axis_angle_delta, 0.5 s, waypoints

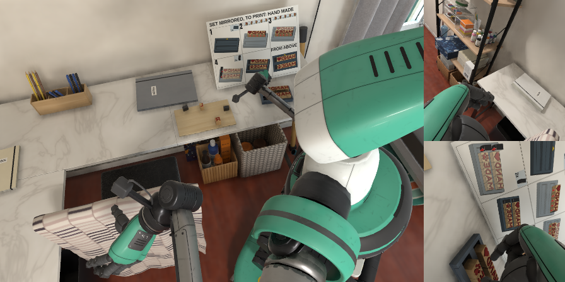R 391 -446 75, -39 -41 -82, 71 -70 2, 15, tips 16 27 124, 16 69 126, 6 44 66, -10 43 58, -22 41 51. L 411 394 378, 80 6 -60, 24 -95 22, 96, tips 15 12 123, 21 -106 124, 4 -106 125, -13 -107 122, -28 -104 102. Base. Camera 91 424 981, 33 -47 -81, -86 -51 -5

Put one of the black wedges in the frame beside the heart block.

right position: 4.8 5.1 0.5; rotation: -0.01 0.01 1.00 33.7; gripper: 1.8; thumb: -0.1 -0.3 0.0; index: -0.1 0.0 0.0; middle: 0.0 0.0 0.5; ring: 0.0 -0.3 0.7; little: 0.0 -0.2 0.8
left position: 0.0 0.0 0.0
base: 0.0 0.0 0.0
